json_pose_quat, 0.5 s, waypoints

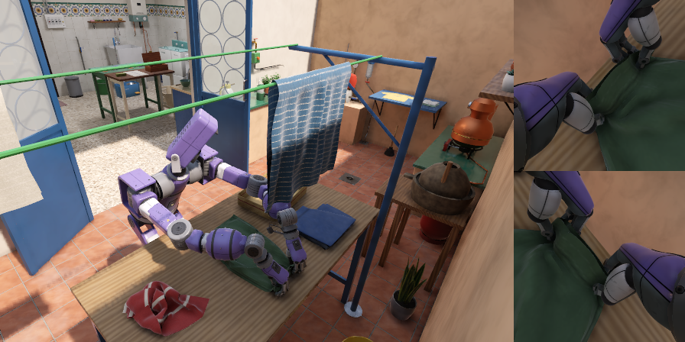R 747 -42 17, -6 -2 -100, 93 35 -6, 0, tips 17 46 120, 21 61 125, 4 58 124, -13 56 122. L 741 81 16, -6 2 -100, -93 36 6, 0, tips 13 -46 121, 20 -60 126, 3 -60 125, -13 -54 122. Base. Camera 1159 -722 995, -53 68 -50, 77 63 4
{"right": {"position": [0.747, -0.042, 0.017], "rotation": [0.017, -0.568, -0.822, 0.025], "gripper": 0.000, "thumb": [0.017, 0.046, 0.120], "index": [0.021, 0.061, 0.125], "middle": [0.004, 0.058, 0.124], "ring": [-0.013, 0.056, 0.122]}, "left": {"position": [0.741, 0.081, 0.016], "rotation": [0.017, 0.564, -0.825, -0.026], "gripper": 0.000, "thumb": [0.013, -0.046, 0.121], "index": [0.020, -0.060, 0.126], "middle": [0.003, -0.060, 0.125], "ring": [-0.013, -0.054, 0.122]}, "base": [0.000, 0.000, 0.000]}

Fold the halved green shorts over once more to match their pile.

{"right": {"position": [0.746, -0.042, 0.017], "rotation": [0.008, -0.567, -0.823, 0.014], "thumb": [0.020, 0.073, 0.105], "index": [0.020, 0.036, 0.114], "middle": [0.004, 0.050, 0.120], "ring": [-0.013, 0.055, 0.121]}, "left": {"position": [0.741, 0.083, 0.016], "rotation": [0.010, 0.564, -0.826, -0.015], "thumb": [0.020, -0.075, 0.104], "index": [0.020, -0.035, 0.114], "middle": [0.004, -0.048, 0.120], "ring": [-0.013, -0.053, 0.122]}}
